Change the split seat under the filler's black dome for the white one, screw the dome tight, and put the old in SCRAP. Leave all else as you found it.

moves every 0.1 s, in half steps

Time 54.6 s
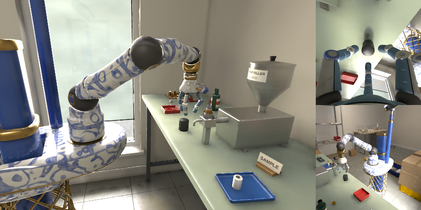C518 R537567456500600500401501487055t500465646i531518647m469518647e489503389

R539422426500522502500
R541428422500522500500
R544436417498520500500e483490489
R544444417498518500500e490496492
R539460426498514500500e497500495
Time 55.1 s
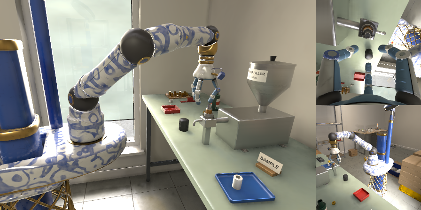C518 R547549435500600501400500505056t500464646i531518647m468518646e484499385

R532472440498510500500e500502498
R519488465
R509498486
hold
hold
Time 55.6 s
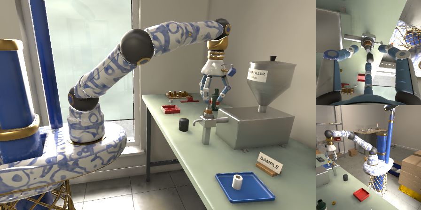C518 R552546427499600500400499510056t500464646i531518647m468518646e484500385

hold
R500522500500502498500t500505500i494496499m504497500
R500546500t500511500i490494499m509495500
R500556500t500508500i494496499m507496500
R500552500t500503499i495497499m505497499
